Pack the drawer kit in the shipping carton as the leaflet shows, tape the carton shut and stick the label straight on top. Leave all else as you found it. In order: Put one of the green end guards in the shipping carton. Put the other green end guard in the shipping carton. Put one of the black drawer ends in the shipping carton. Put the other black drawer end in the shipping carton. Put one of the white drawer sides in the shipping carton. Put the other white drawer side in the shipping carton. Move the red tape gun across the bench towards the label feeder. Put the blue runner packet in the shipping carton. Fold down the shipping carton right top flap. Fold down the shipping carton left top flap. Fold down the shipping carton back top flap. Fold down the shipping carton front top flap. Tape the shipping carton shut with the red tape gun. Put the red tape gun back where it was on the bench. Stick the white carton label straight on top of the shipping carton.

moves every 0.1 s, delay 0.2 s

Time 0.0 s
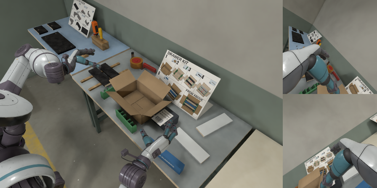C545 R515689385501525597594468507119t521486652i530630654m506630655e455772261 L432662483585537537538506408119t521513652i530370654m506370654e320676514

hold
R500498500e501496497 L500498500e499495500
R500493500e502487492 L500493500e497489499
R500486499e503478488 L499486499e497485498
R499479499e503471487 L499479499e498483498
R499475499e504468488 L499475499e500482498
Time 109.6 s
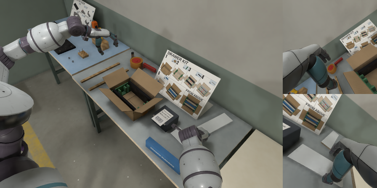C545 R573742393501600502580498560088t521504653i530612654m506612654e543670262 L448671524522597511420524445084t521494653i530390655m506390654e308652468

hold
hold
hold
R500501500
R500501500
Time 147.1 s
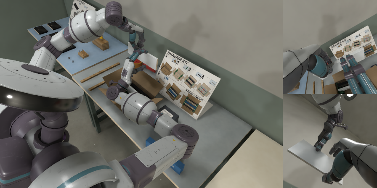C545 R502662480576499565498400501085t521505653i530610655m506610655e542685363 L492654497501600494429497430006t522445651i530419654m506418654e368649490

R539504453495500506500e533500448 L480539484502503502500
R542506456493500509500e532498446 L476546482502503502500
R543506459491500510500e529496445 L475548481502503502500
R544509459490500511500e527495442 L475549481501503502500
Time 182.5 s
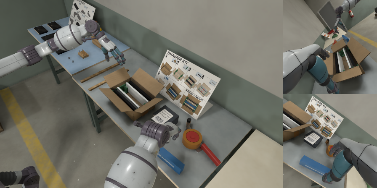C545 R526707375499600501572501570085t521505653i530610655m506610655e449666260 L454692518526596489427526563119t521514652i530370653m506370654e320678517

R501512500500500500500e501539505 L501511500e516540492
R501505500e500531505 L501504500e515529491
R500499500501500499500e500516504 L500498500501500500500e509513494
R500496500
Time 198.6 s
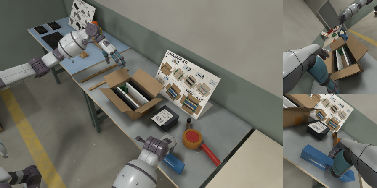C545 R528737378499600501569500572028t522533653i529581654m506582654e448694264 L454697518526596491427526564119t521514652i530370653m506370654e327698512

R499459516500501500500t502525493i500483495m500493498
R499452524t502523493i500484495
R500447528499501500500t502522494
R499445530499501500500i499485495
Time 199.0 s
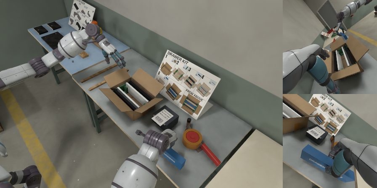C545 R528726381499600501569500572028t521533653i530581654m506582654e450692267 L454697517526596491427526564119t521514652i530370653m506370654e327699512

R499446531500502500500t502521495i499486496
R497447532t502520495m501494498e518488538
R492451535500501500500
R485457539499502500500
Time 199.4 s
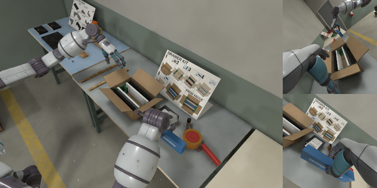C545 R528705393499600500571500571029t521533653i529581654m505582654e457690281 L454697518526596491427526564119t521514652i530370653m506370654e327699512

R477468544t502520495
R469479547500502500500
R464490547500502499500
R461496547500503499500e505501535
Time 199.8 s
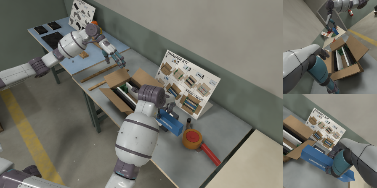C545 R523688408499600500572501569029t521533653i530581654m506582654e464686297 L454697518526596491427526564119t521514652i530370653m506370654e327699512

R461499547500503500500e504501536
R462501547e503502539
R464505549500502500500e502504541
R467510550 L500500500
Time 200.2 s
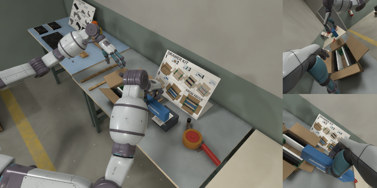C545 R509685427499600500575500566029t521533653i530581654m506582654e466686312 L454697518526596491427526564119t521514652i530370653m506370654e327698512

R471516551500501500500
R476520551
R479525551500501500500t502519495i500487497
R482527551e492509541
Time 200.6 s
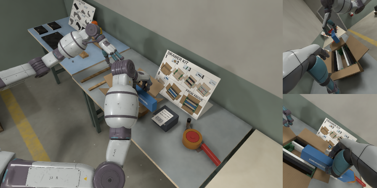C545 R496689447499600500576501564029t521533653i530581654m506582654e466689329 L454697518526596491427526564119t521514652i530370653m506370654e327699513

R483529551e491508539
R484528551t502518495
R485528545500500499500i500488497
R488527534497500497500t502517496m500495498
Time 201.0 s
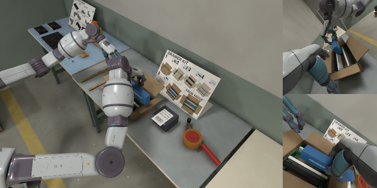C545 R488700468499600500577501564029t521533653i530581655m506582654e463692346 L454697518526596491427526564119t521514652i530370653m506370654e327698512

R492525521495500495500
R495522510494500494500
R498516504495500494500i499489496
hold
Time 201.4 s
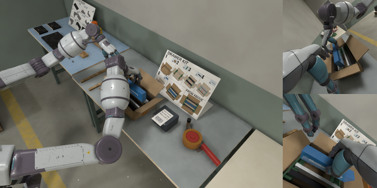C545 R484711482502600495577502564029t521532653i530581655m506582654e459695359 L454697518526596491427526564119t521514652i530370653m506370654e327699512

R500501500
Rt502519496i500487497m500494498
Rt503521494i500486496
hold
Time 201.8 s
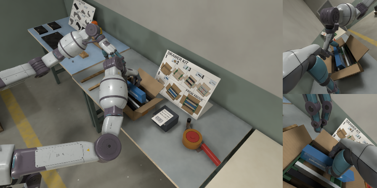C545 R483715483507599491577501563029t521532653i530581654m506582654e458696361 L454697518526596491427526564119t521514652i530370653m506370654e327699512

Rt502520495
Rt502519495
hold
hold
hold
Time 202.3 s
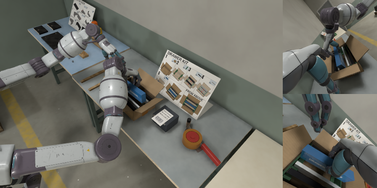C545 R483715483507599491577500564029t522533653i530581655m506582654e458696361 L454697518526596491427526564119t521514652i530370653m506370654e327699512

Rt502518495i499487496
hold
hold
hold
hold
Rt502520495
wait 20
R499500496499500499500
R498501493499499498500
R499506494
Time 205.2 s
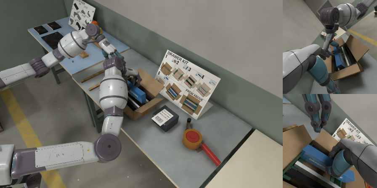C545 R483715483507599491577500564029t522533653i530581655m506582654e458696361 L454697518526596491427526564119t521514652i530370653m506370654e327699512

R499510498
R497510503
R495506506e499500504
R496502505501500501500
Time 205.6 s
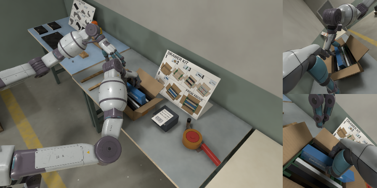C545 R483718481509599490577500564029t522533653i530581655m506582654e459697359 L454697517526596491427526564119t521514652i530370653m506370654e327699512

hold
R499501499502500501500
R500502499502500501500
R501503499502500502500
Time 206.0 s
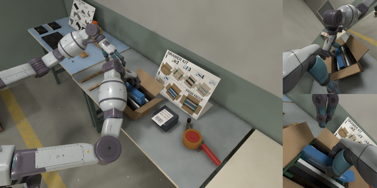C545 R482719483508599491577500564029t521533653i529581655m506582654e458698360 L454697517526596491427526564119t521514652i530370653m506370654e327699513

R501502499
R500501499501500502500
R500501499502500502500
R501501499
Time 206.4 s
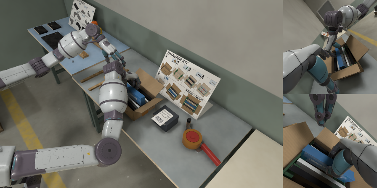C545 R482721482506600493577500564029t521533653i529581655m506582654e458699358 L454697517526596491427526564119t521514652i530370653m506370654e327699512

R501502499502500501500
R501502499
R501502499501500501500
R501501499501500502500
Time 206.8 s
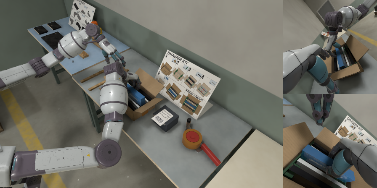C545 R483721482504600496577500564029t521533653i529581655m506582654e458700357 L454697518526596491427526564119t521514652i530370653m506370654e327699512

R501501499502500502500
R501501498
R501501498502500501500t502519495
R501502498
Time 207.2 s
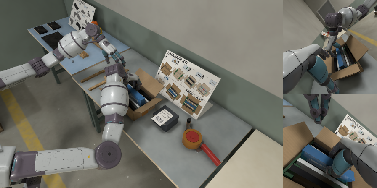C545 R483723481502600498577500564029t522533653i530581655m506582654e458702355 L454697518526596491427526564119t521514652i530370653m506370654e327699512

R501506498501500501500
R501509498
R501510499
R501506499
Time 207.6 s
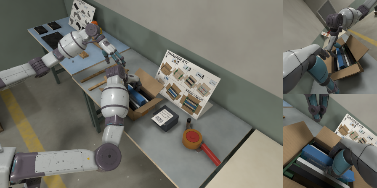C545 R483724481501600499577500564029t522533653i530581655m506582654e458703354 L454697518526596491427526564119t521514652i530370653m506370654e327699513

hold
hold
hold
hold
hold
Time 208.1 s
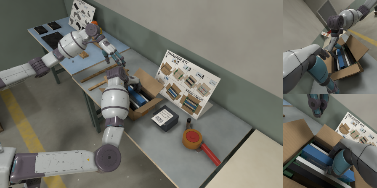C545 R484726481501600499577500564029t522533653i530581655m506582654e458705353 L454697518526596491427526564119t521514652i530370653m506370654e327699513

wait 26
Rt500519495i500486496m500493497
hold
hold
hold
hold
hold
hold
hold
hold
hold
hold
hold
hold
hold
hold
hold
hold
hold
Rt500510498i500493498m500497499
Rt501500500i500499500m500499500
R500499500t500499500i500501500m500501500
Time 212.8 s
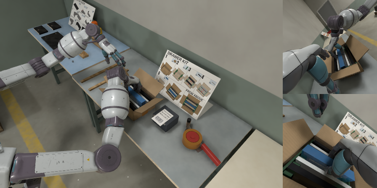C545 R484727481501600499577500564029t521533653i530581655m506582654e458705353 L454697518526596491427526564119t521514652i530370653m506370654e327699512

hold
R499498500
R499497500
R500493500
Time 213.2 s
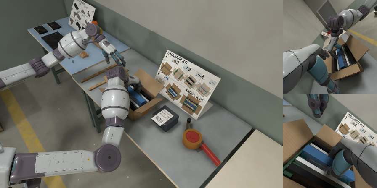C545 R484726481501600499577500564031t522532653i530583655m506583654e458704353 L454697518526596491427526564119t521514652i530370653m506370654e327699513

R500486500
R500473500502498500500e505486500
R501461497504496500500t500501500
R507458487507492499500
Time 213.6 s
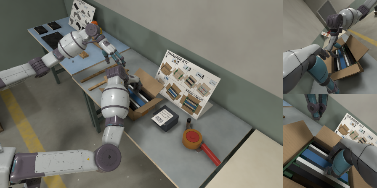C545 R484724481501600499577500564031t522532653i530583655m506583654e458703354 L454697518526596491427526564119t521514652i530370653m506370654e327699512

R513465474510488499500
R522479460512487500500
R527490451512487500500e506508432
R530497447512487500500e502508428
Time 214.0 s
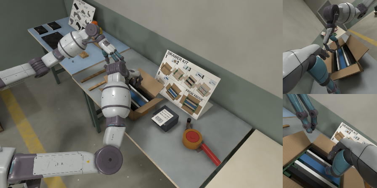C545 R486709477502600508570493571030t522532653i530583655m506583654e461699346 L454697518526596490427526564119t521514652i530370653m506370654e327699512

R530497447512487500500
R530497447512487500500
R530497447512487500500
R530497446512487500500
